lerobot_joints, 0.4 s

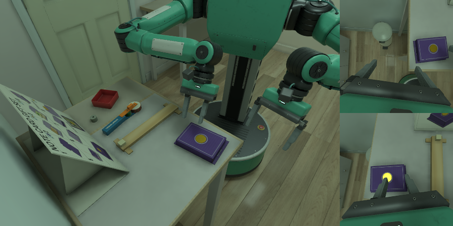R joints 84 19 -82 103 -123 92 79, 623 3 101, 49 0 -87, 2 -100 1, 48. L joints 75 51 -64 113 -107 88 35, 606 232 122, 35 -14 -93, -36 -93 0, 109. Torso joints 519. Base. Camera 1088 213 598, -61 -39 -68, -50 86 -5
{"right_j1.pos": 84.3, "right_j2.pos": 19.1, "right_j3.pos": -82.5, "right_j4.pos": 102.6, "right_j5.pos": -123.1, "right_j6.pos": 92.1, "right_j7.pos": 79.4, "right_grip.pos": 44, "left_j1.pos": 74.5, "left_j2.pos": 51.4, "left_j3.pos": -64.2, "left_j4.pos": 112.6, "left_j5.pos": -107.1, "left_j6.pos": 88.2, "left_j7.pos": 35.5, "left_grip.pos": 99, "t1.pos": 518.6, "forward.pos": 0.0, "left.pos": 0.0, "turn_left.pos": 0.0}

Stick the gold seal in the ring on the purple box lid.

{"right_j1.pos": 85.8, "right_j2.pos": 31.9, "right_j3.pos": -77.8, "right_j4.pos": 112.4, "right_j5.pos": -113.4, "right_j6.pos": 90.6, "right_j7.pos": 65.6, "right_grip.pos": 100, "left_j1.pos": 74.5, "left_j2.pos": 51.5, "left_j3.pos": -64.2, "left_j4.pos": 112.6, "left_j5.pos": -107.1, "left_j6.pos": 88.2, "left_j7.pos": 35.4, "left_grip.pos": 99, "t1.pos": 518.7, "forward.pos": 0.0, "left.pos": 0.0, "turn_left.pos": 0.0}
